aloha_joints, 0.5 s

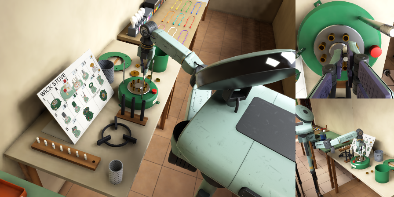R joints 75 106 -82 70 -77 103 69, 697 -371 181, -1 1 -100, -94 -33 0, 6. Torso joints 619. Base. Camera 93 538 959, 39 -63 -67, -80 -60 10
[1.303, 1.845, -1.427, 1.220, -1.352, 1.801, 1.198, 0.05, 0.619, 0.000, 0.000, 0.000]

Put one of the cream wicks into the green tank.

[1.311, 1.813, -1.452, 1.231, -1.380, 1.762, 1.187, 0.00, 0.619, 0.000, 0.000, 0.000]
